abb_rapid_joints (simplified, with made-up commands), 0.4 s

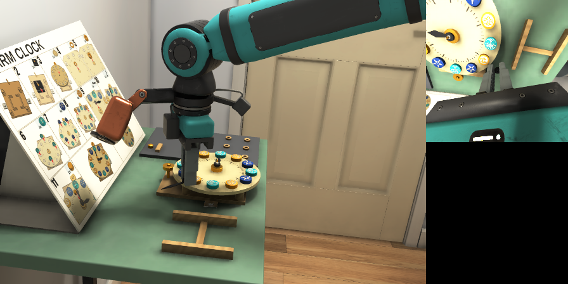R joints 20 5 107 1 68 -40, 648 -216 62, 0 1 -100, -33 94 1, 11. Camera 602 520 439, 1 -92 -39, -100 -3 6
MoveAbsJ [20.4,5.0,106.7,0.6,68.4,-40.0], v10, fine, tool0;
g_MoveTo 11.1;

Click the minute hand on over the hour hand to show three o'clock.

MoveAbsJ [26.7,3.3,106.6,0.3,70.1,-9.6], v200, fine, tool0;
g_MoveTo 6.5;
